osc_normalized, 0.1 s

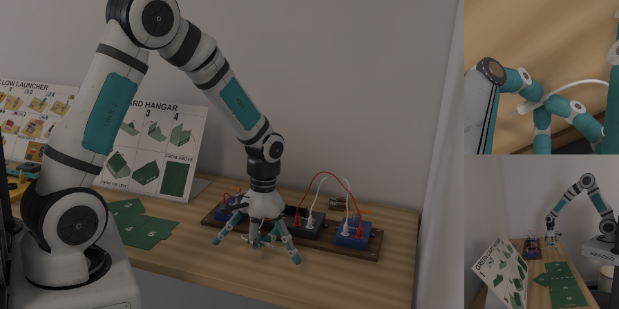R 496 131 34, 0 -1 -100, 70 71 -1, 8, tips 0 -11 132, 101 -33 139, 6 9 132, -7 11 132, -100 -32 140. Base. Camera 42 -788 617, 36 87 -33, 93 -37 3

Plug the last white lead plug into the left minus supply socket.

[-0.028, 0.035, 0.015, -0.001, 0.002, 0.189, 1.00, 0.000, 0.000, 0.000, 0.000, 0.000, 0.000, 0.000, 0.000, 0.000, 0.000, 0.000, 0.000, 0.000, 0.000, 0.000, 0.000, 0.000, 0.000]
